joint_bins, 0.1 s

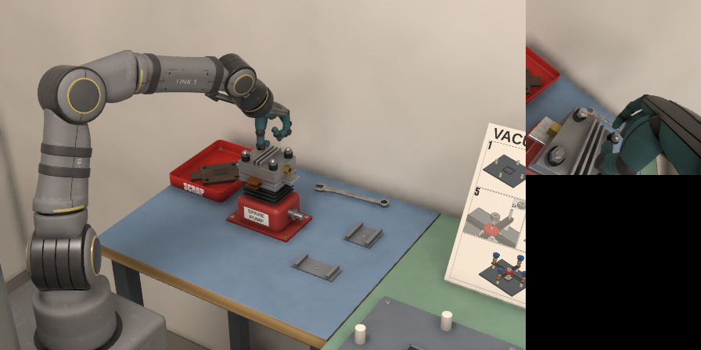R joints -34 20 -52 95 26 37 -16, 558 -70 998, -1 0 -100, 98 -19 -1, 12, tips 14 22 90, 15 57 92, 6 37 63. Torso joints 489. Camera -676 -939 1847, 69 50 -52, 57 -82 -4

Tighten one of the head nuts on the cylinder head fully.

147 135 139 117 146 145 92 39 128 128 128 128 128 128 128 128 128 128
